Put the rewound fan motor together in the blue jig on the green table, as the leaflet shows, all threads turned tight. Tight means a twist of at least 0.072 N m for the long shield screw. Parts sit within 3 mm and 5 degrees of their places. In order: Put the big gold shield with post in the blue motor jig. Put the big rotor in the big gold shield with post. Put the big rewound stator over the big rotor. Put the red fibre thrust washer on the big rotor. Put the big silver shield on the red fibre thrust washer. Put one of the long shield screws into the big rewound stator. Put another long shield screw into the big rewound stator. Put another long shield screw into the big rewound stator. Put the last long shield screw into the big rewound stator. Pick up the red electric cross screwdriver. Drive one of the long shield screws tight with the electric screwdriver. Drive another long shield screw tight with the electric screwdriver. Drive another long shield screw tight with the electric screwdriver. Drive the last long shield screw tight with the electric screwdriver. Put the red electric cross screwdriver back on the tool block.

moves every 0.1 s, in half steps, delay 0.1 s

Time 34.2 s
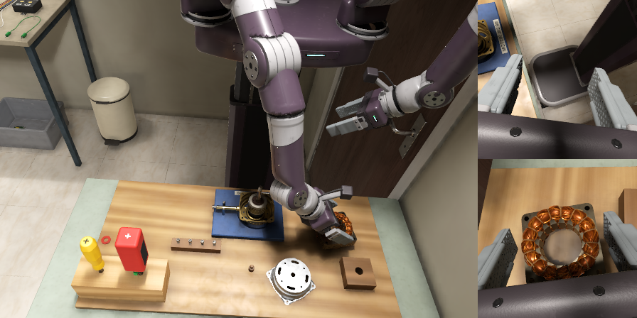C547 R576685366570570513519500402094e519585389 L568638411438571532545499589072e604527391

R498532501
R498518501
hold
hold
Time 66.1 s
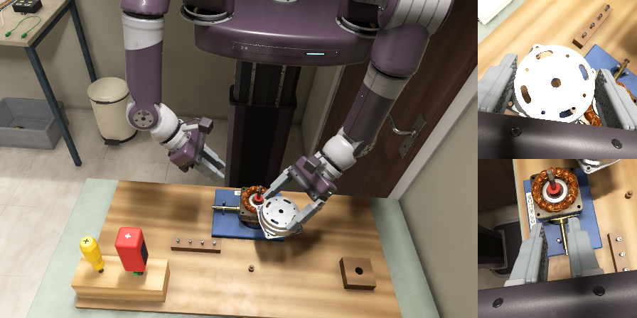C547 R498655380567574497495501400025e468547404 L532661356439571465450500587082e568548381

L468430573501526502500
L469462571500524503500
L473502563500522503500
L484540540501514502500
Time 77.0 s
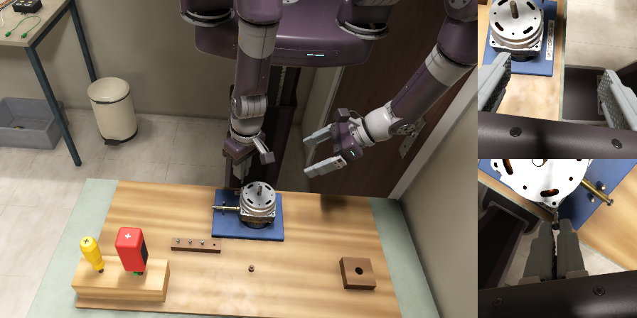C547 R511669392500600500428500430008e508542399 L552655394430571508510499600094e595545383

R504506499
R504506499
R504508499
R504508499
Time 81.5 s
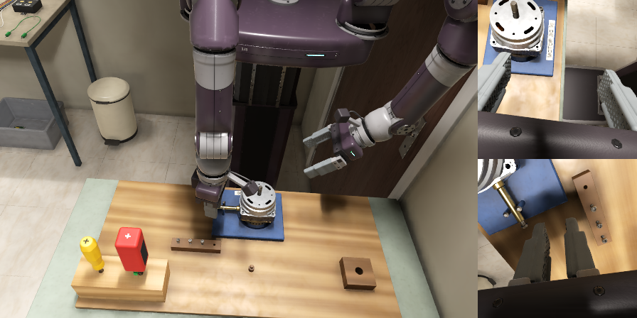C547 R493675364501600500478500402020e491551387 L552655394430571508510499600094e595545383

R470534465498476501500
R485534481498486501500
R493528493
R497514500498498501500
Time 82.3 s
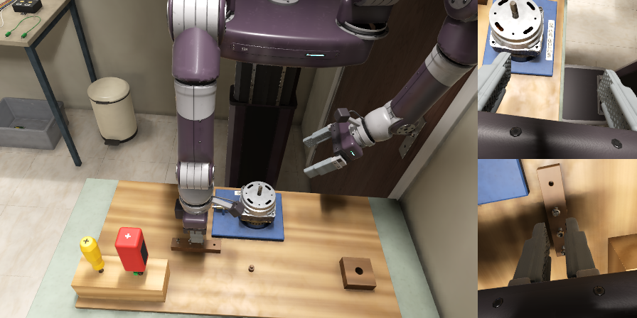C547 R486684354500600499498499400020e486563383 L552655394430571508510499600094e595545383

R500514500
R501530502
R501534502
R501530502497500500500
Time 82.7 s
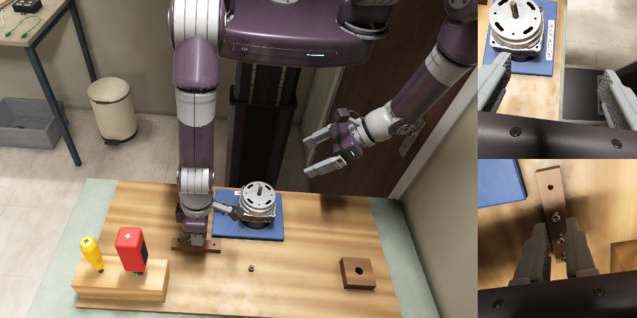C547 R486689354500600500498500400020e487566382 L552655394430571508510499600094e595545383

R501516502
R500504503
hold
R498498501500500500480
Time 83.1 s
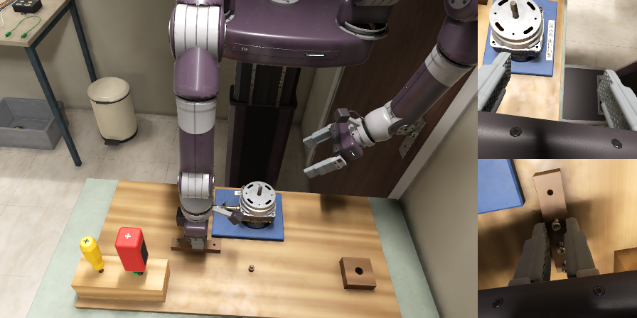C547 R486692354500600499498499400020e487570382 L552655394430571508510499600094e595544383

hold
hold
hold
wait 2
R501478502
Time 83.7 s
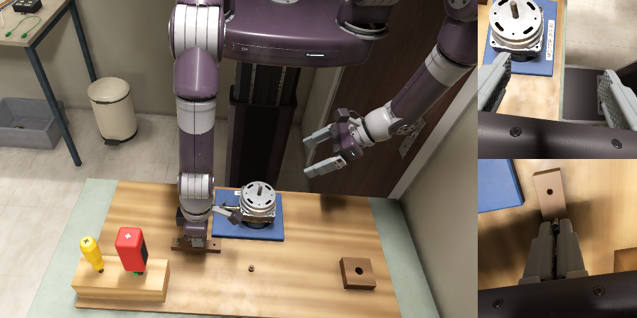C547 R486692354500600499498499400008e486570382 L552655394430571508510499600094e595545383

R501454502
R506436505500496500500
R512428511500488500500
R526430516503474500500
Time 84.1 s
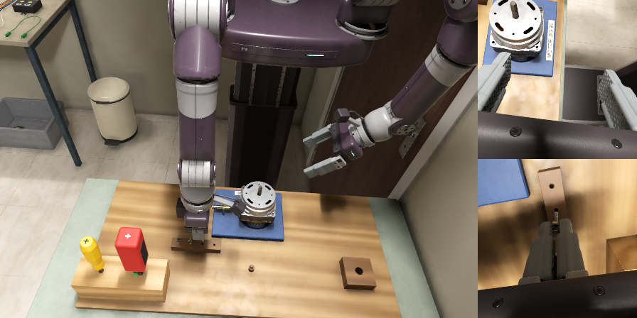C547 R487684354500600498500498400008e487562383 L552655394430571508510499600094e595545383

R539438524503462500500
R548452527503454500500
R553464531503450500500
R553472531503448500500
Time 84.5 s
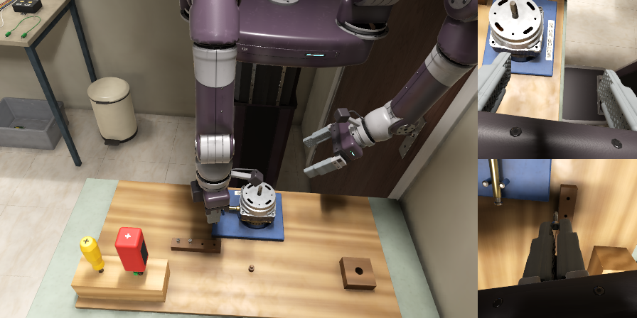C547 R496670359500600499530499405008e492549387 L552655394430571508510499600094e595545383

R552476529503450500500
R548486527503454500500
R543498526502460499500
R527514518502474499500
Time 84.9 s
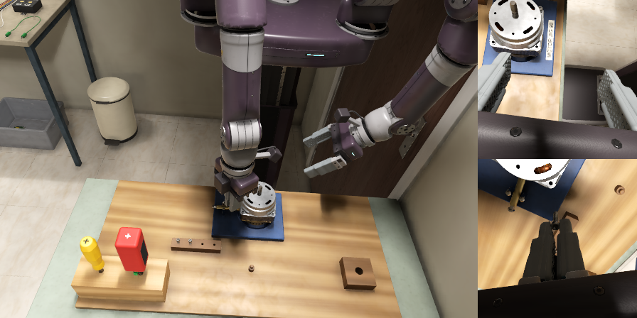C547 R507666365499600500562500422008e501544390 L552655394430571508510499600094e595545383

R514524510502486499500
R505518504
hold
hold
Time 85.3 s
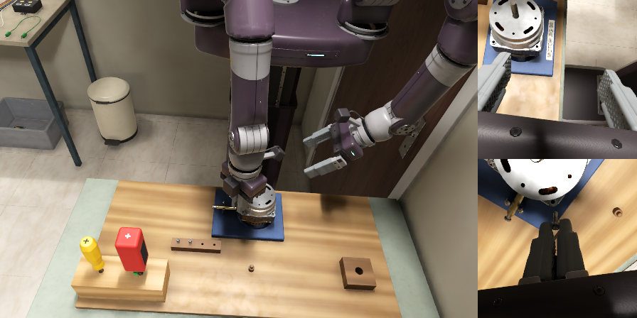C547 R510670366500600501569501428008e504547390 L552655394430571508510499600094e595545383

R498498504
hold
hold
hold
R501502504
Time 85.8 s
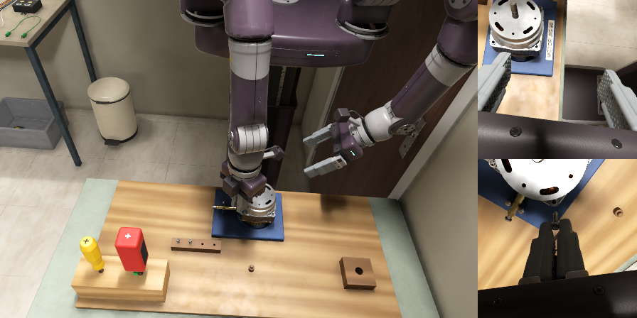C547 R510670367500600501569501428008e504547390 L552655394430571508510499600094e595545383

R503506508
R503506508
R505506507
R505506507
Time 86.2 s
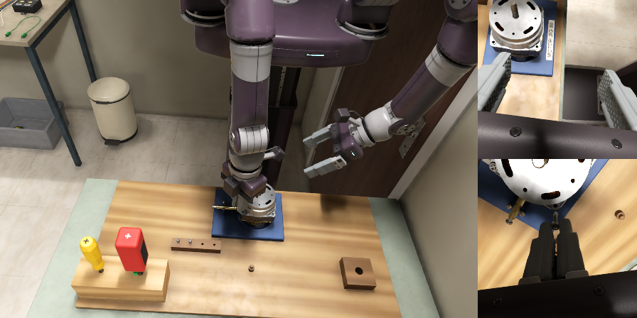C547 R510671368500600501569501428008e504548390 L552655394430571508510499600094e595545383

R503506505
R501506504
R500506503
R498506501
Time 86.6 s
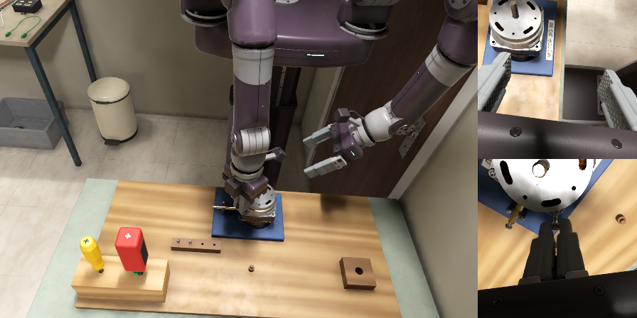C547 R511672368500600501569501428008e505549390 L552655394430571508510499600094e595545383

R498504501
R500504503
R500504503
R500504503
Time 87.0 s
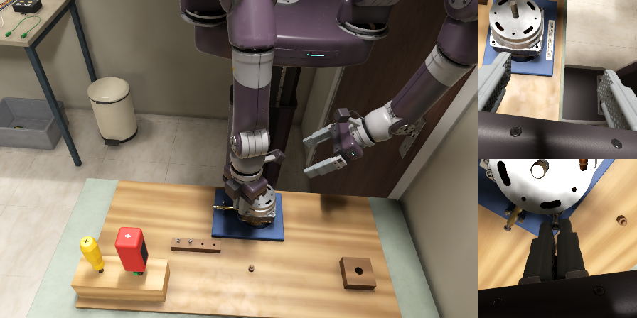C547 R511674368500600501569501428008e505551389 L552655394430571508510499600094e595545383

R500506503
R498508501
R498508501
R498508501
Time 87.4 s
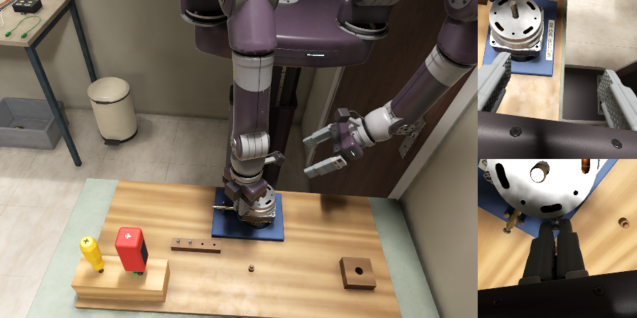C547 R511676368500600501569501428008e505552389 L552655394430571508510499600094e595545383

R500510503
R500510503
R500508503
R498508501
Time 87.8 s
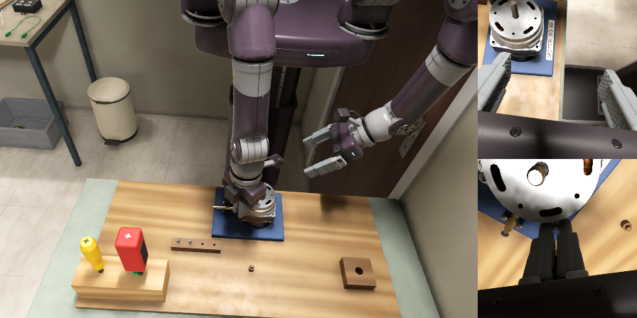C547 R511678368500600501569501428008e506554389 L552655394430571508510499600094e595545383

R498508501
R500504503
R500500503
hold
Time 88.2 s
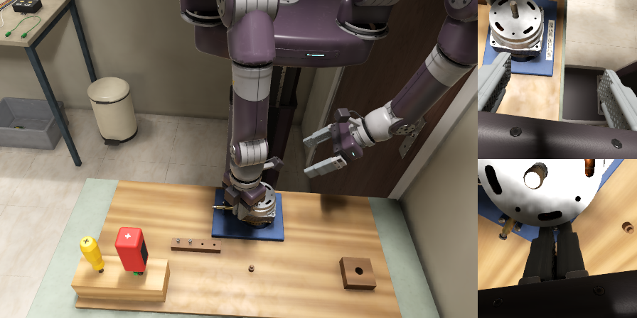C547 R511680368500600501569501428008e506556388 L552655394430571508510499600094e595545383

hold
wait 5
R498498501500500500512
hold
R500498503
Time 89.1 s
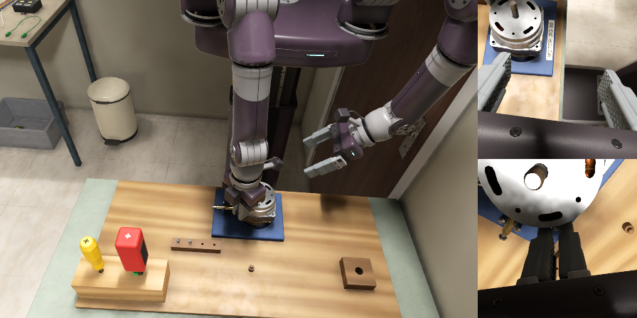C547 R511680368500600501569501428020e506556388 L552655394430571508510499600094e595545383

hold
R497490500500496500500 L502498510500506500500
R492474499500492500500 L511498526500514500500
R484474494500480500500 L522500546500526500500
R472490488500464500500 L532500566500538500500
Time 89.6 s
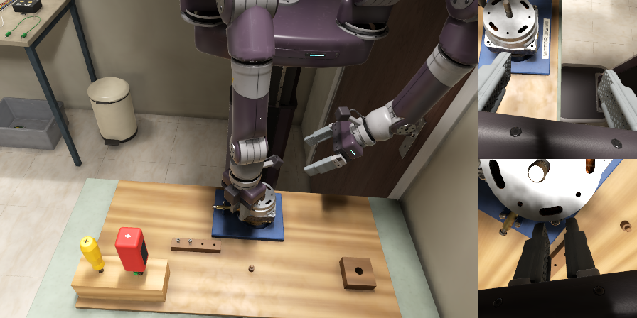C547 R510678368500600501571501430020e505554389 L553655397430571511515499599094e596545383

R461504483498454501500 L538500576500546500500
R457510481498448501500 L540498582502550499500
R458512478498448501500 L540498582502548499500
R458512478498448501500 L540500577502546499500
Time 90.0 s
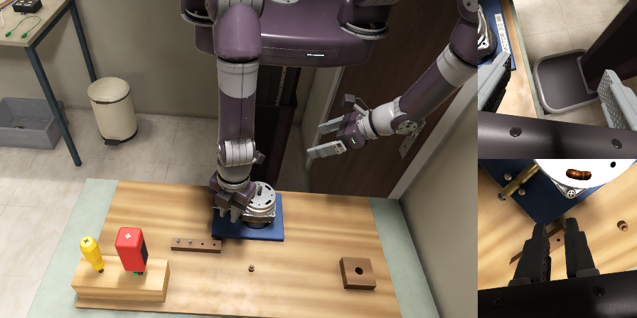C547 R503678364500600500590500457020e499554387 L561655412437570532545500589094e601545384

R457510481498446501500 L533500565502540499500
R457510481498446501500 L524498549502530499500
R459510480498448501500 L513498530500518497500
R459512480498448501500 L505500514500508497500
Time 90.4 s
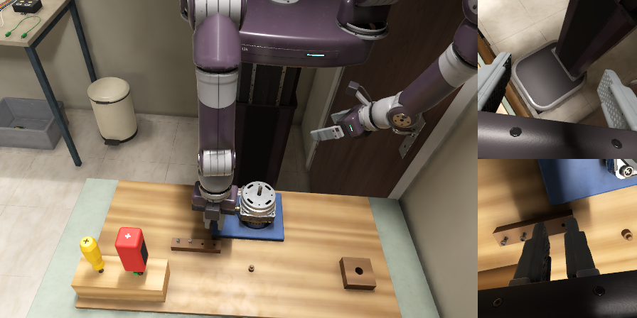C547 R494680359500600499600500496020e492558384 L569655426448570549569500573094e603546384

R460512482498450501500
R460510482498452501500
R468508486498458501500
R478504489498470501500
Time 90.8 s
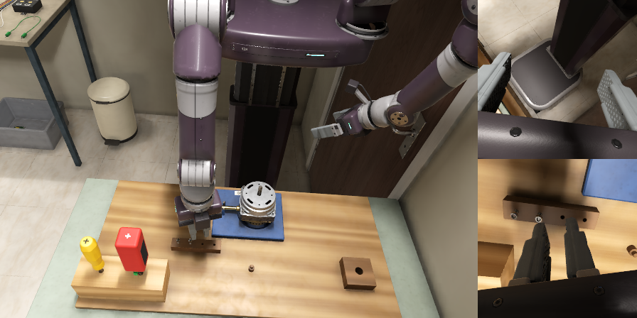C547 R487683355500600499595500530020e486562382 L569655427451571551571499570094e603546384

R487500495498484501500
R494500499
R498500501500498500500
R500498503
